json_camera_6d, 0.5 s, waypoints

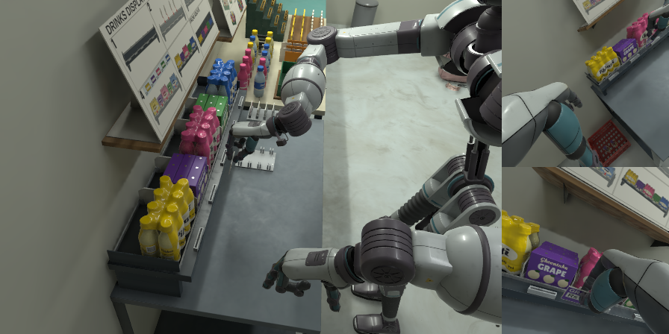R -58 -35 1319, -39 71 59, -87 -49 2, 0, tips 21 48 153, 25 66 154, 9 56 79. L 103 261 813, -5 75 66, 95 24 -21, 85, tips 21 14 152, 22 -130 152, 9 -54 93. Base. Camera 1089, 5 -74 -67
{"right": {"position": [-0.058, -0.035, 1.319], "rotation": [-0.305, 0.502, -0.809, -0.870, -0.493, 0.023], "gripper": 0.000, "thumb": [0.021, 0.048, 0.153], "index": [0.025, 0.066, 0.154], "middle": [0.009, 0.056, 0.079]}, "left": {"position": [0.103, 0.261, 0.813], "rotation": [0.314, -0.613, 0.725, 0.948, 0.243, -0.205], "gripper": 0.085, "thumb": [0.021, 0.014, 0.152], "index": [0.022, -0.130, 0.152], "middle": [0.009, -0.054, 0.093]}, "base": [0.000, 0.000, 0.000]}

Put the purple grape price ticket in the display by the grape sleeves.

{"right": {"position": [-0.103, 0.028, 1.275], "rotation": [-0.295, 0.479, -0.827, -0.870, -0.492, 0.026], "gripper": 0.000, "thumb": [0.023, 0.057, 0.150], "index": [0.026, 0.058, 0.152], "middle": [0.009, 0.056, 0.079]}, "left": {"position": [0.103, 0.262, 0.813], "rotation": [0.314, -0.613, 0.725, 0.948, 0.243, -0.205], "gripper": 0.085, "thumb": [0.022, 0.014, 0.152], "index": [0.022, -0.130, 0.152], "middle": [0.009, -0.055, 0.092]}, "base": [0.000, 0.000, 0.000]}
